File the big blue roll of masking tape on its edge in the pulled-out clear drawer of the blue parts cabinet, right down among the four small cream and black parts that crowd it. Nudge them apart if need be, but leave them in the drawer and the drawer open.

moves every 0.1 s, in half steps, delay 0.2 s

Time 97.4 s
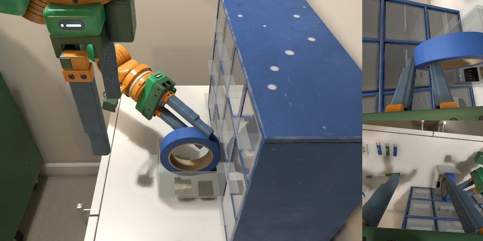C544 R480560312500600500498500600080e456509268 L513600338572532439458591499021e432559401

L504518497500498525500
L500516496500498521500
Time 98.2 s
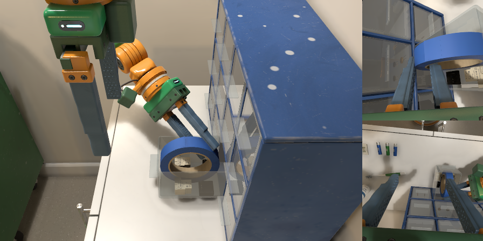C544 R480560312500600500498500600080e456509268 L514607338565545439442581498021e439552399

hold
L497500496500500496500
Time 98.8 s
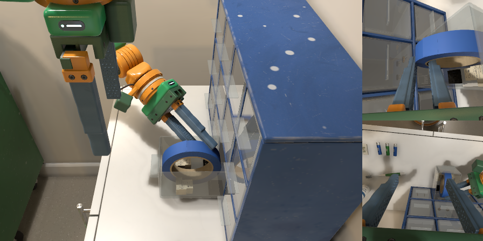C544 R480560313500600500498500600080e456509268 L514607339568541439447585499000e437555400

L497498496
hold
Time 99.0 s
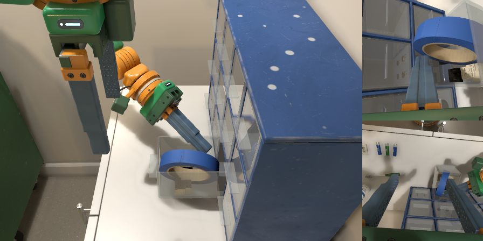C544 R480560312500600500498500600080e456509268 L514607338568540439449586499000e436556399

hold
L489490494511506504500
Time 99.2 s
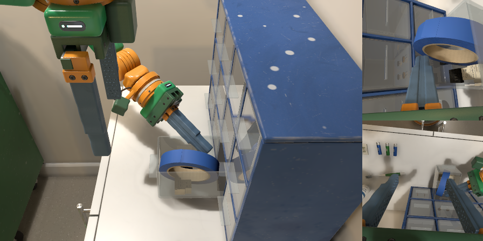C544 R480560312499600500498500600080e456509268 L514607338568540439449586499000e436556400

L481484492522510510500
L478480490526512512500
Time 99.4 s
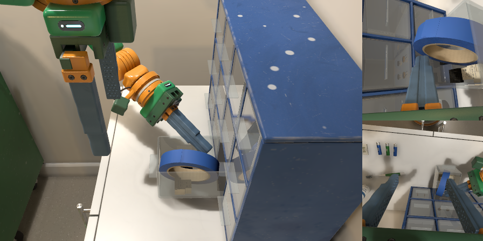C544 R480560312500600500498500600080e456509268 L514607338568540439449586499000e436555400

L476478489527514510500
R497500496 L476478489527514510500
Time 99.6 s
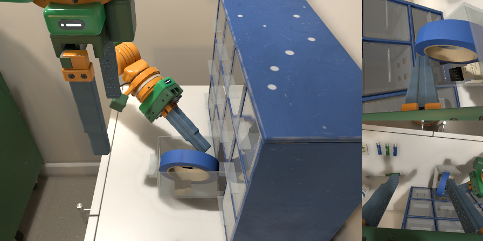C544 R480560312500600500498500600080e456509268 L511605338563550441445583512000e436552401

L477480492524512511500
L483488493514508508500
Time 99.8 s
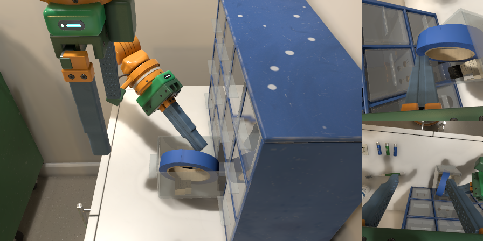C544 R480560312500600500498500600080e456509268 L509602337558558443443579523000e437548402

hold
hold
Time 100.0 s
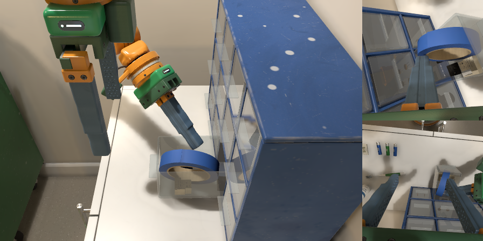C544 R480560312500600500498500600080e456509268 L508601337555563445442576529000e438546402

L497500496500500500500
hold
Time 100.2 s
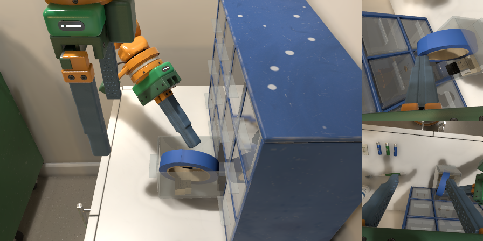C544 R480560312500600500498500600080e456509268 L508601337554564445442575530000e438546402

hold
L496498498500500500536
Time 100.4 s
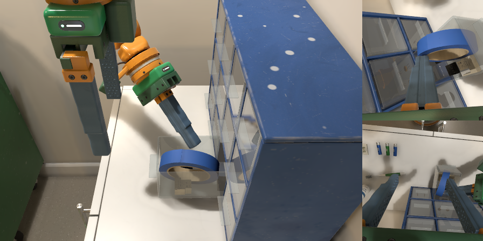C544 R480560312500600500498500600080e456509268 L508601337554564445441575530000e438546402

hold
hold
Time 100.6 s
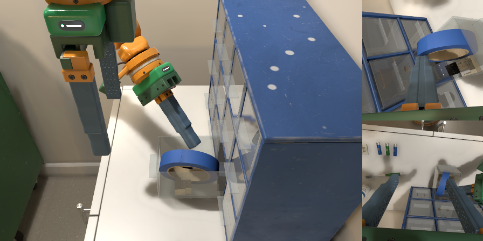C544 R480560312500600500498500600080e456509268 L507601337554564445441575530000e438546402

hold
L500502496
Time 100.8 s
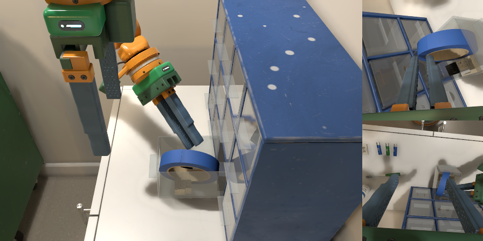C544 R480560312500600500498500600080e456509268 L507601337554564445441575530036e438546402

L507512488
L515522481503500499500
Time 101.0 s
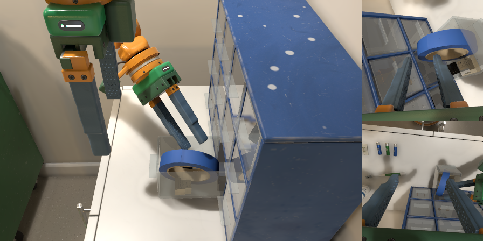C544 R480560312500600500498500600080e456509268 L507601337554564445441575530036e438546402

L521526475
L523526474
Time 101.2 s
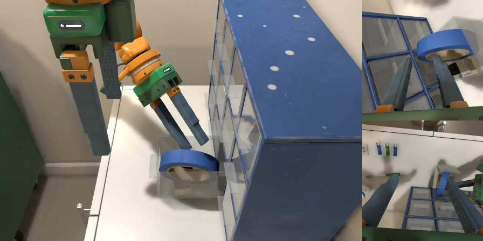C544 R480560312500600500498500600080e456509268 L509603336554564445441575530036e440548400

L519522478
L512516486
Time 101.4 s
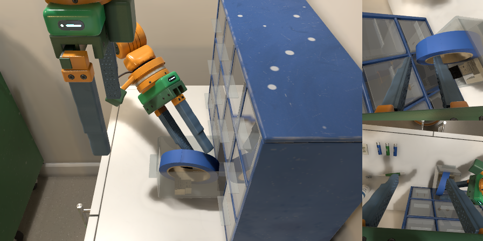C544 R480560312500600500498500600080e456509268 L511606333554564445442575531036e443549397

L505508491
hold
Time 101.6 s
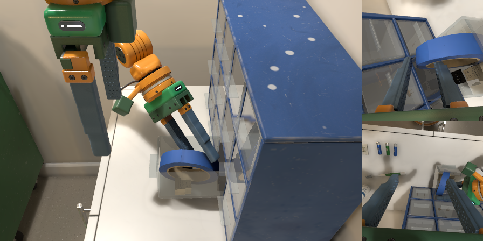C544 R480560312500600500498500600080e456509268 L513608331554564445442575531036e444551395

L496500498
hold
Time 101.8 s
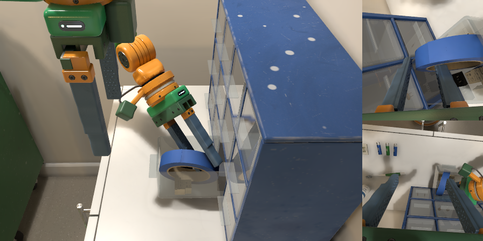C544 R480560312500600500498500600080e456509268 L514609331554564445442575531036e445551394

L496498498500500500464
hold
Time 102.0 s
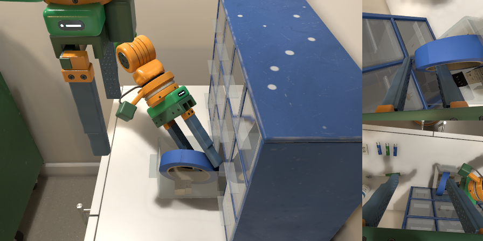C544 R480560312500600500498500600080e456509268 L514609331554564445442575531036e445551394

hold
hold
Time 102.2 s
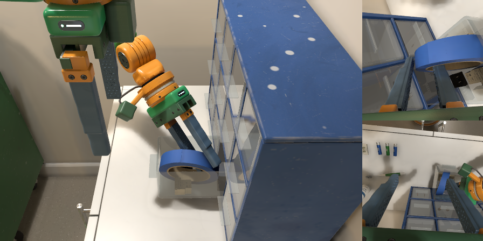C544 R480560312500600500498500600080e456509268 L514609331554564445442575531022e445551394

hold
hold
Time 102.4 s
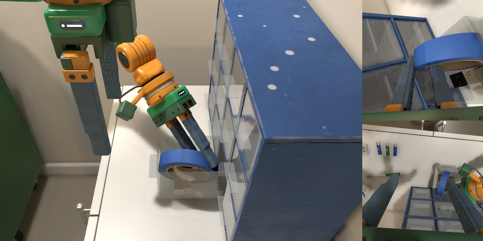C544 R480560312500600500498500600080e456509268 L514609331554564445442575531022e445551394

L498500499498498499500
L499496506491494500500
L500492513482488499500
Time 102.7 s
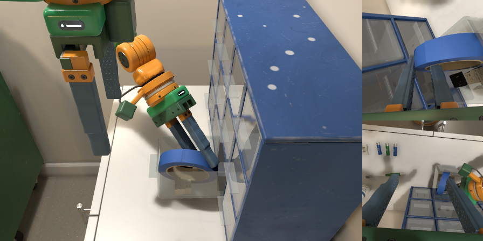C544 R480560312500600500498500600080e456509268 L514609331554564445442575530022e444551395

L498492520475486500500
L496494520473484499500
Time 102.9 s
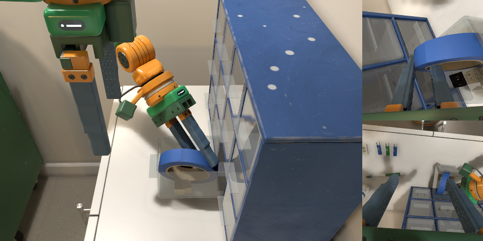C544 R480560312500600500498500600080e456509268 L514608332556560443441577523022e443552396

L497496521476484498500e475522512
L498498517479488500500
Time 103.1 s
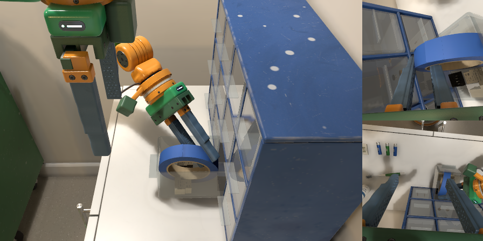C544 R480560312499600500498500600080e456509268 L514608334558556441440578514022e441552398

L496502511487492500500
L496504503
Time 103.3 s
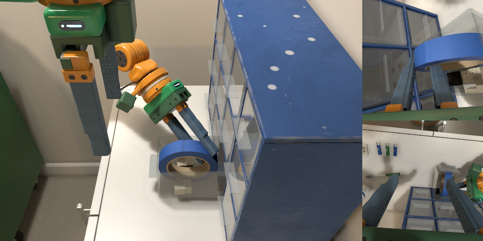C544 R480560312500600500498500600080e456509268 L514607336562550440439579504022e437556399

hold
hold
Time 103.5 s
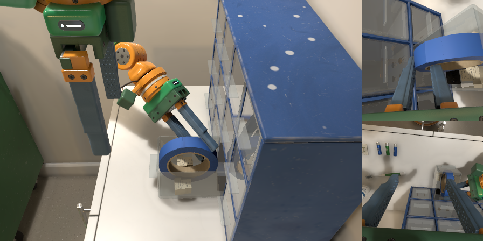C544 R480560312500600500498500600080e456509268 L514608338563548439439580499022e436558399

hold
L497498496500500500510
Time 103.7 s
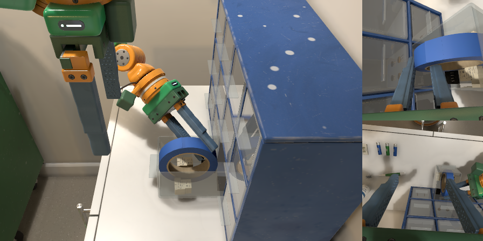C544 R480560312500600500498500600080e456509268 L514608338563548439439580499022e436558399

L497498496500500500507
hold
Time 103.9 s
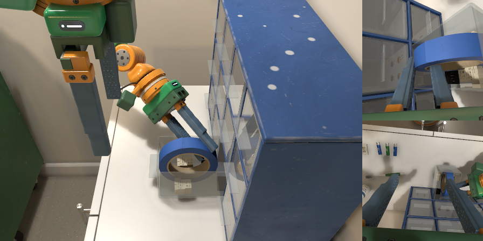C544 R480560312500600500498500600080e456509268 L514608337563547439439580499031e436558399

L496498498
L492494502
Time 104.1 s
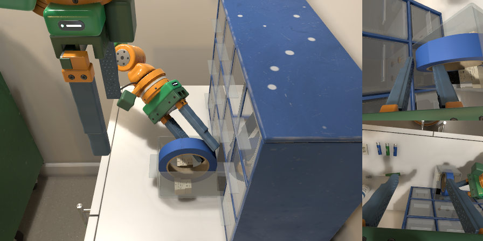C544 R480560312500600500498500600080e456509268 L514608337563548439439580499029e436558399

L485488508
L475482516
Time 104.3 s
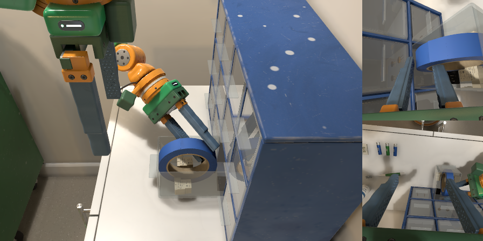C544 R480560312500600500498500600080e456509268 L514608338563548439439579499029e435558399

L466476525
L456468535
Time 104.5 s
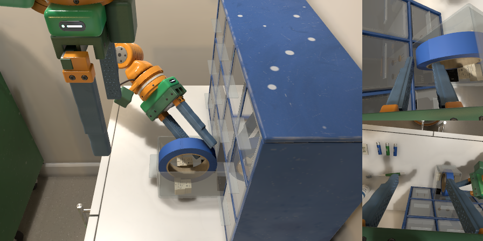C544 R480560312499600500498500600080e456509268 L512606340563548439439579499029e433556401

L447458544
L438454551
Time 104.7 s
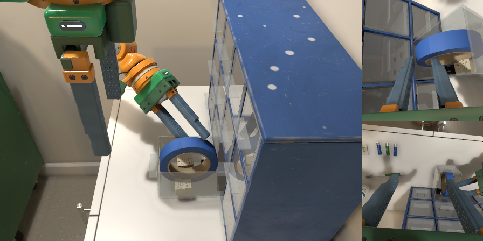C544 R480560312499600500498500600080e456509268 L508603344564548439439579499029e429553405

L437454552
L451462539502502501500
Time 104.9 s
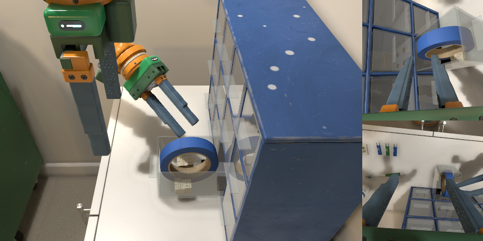C544 R480560312499600500498500600080e456509268 L502598350564548439439579499029e422549409

L475480516
L493494501
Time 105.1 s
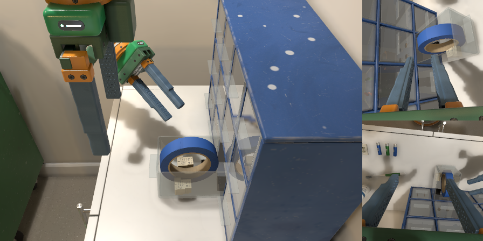C544 R480560312499600500498500600080e456509268 L496594355563548439439579499029e415545412

hold
hold
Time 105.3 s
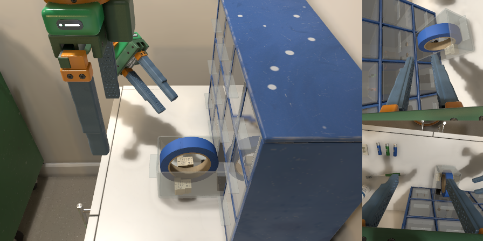C544 R480560312500600500498500600080e456509268 L495594356563548439439579499029e414544412

hold
hold
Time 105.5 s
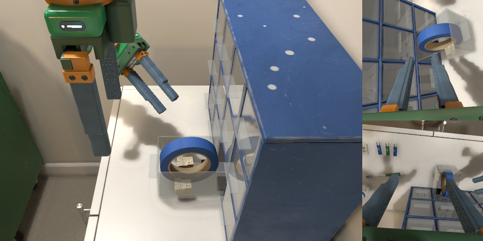C544 R481560312499600500498500600080e456509268 L496594355563548439439579499029e414544412

hold
hold
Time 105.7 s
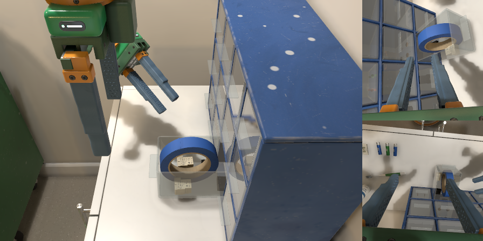C544 R480560312500600500498500600080e456509268 L495594355563548439439579499029e414544412

hold
hold
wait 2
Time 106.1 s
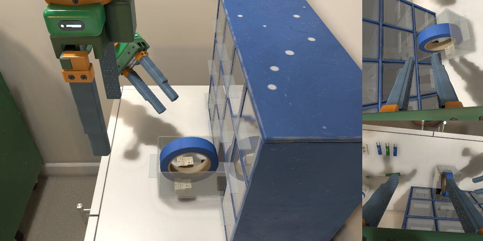C544 R480560312500600500498500600080e456509268 L496594355563548439439579499029e414544412

hold
hold
hold
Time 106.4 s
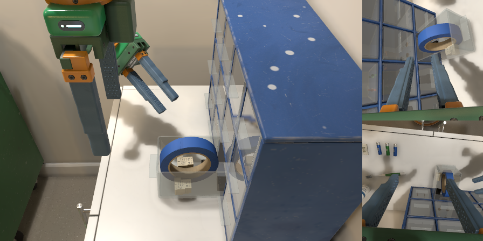C544 R480560312500600500498500600080e456509268 L495594355563548439439579499029e414544412

hold
hold
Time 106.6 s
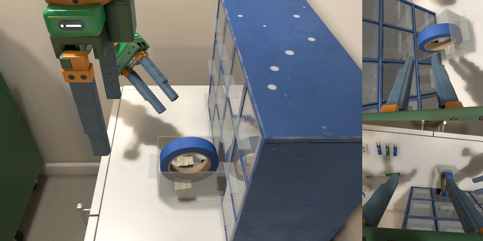C544 R480560312500600500498500600080e456509268 L495594356563548439439579499029e414544412

done
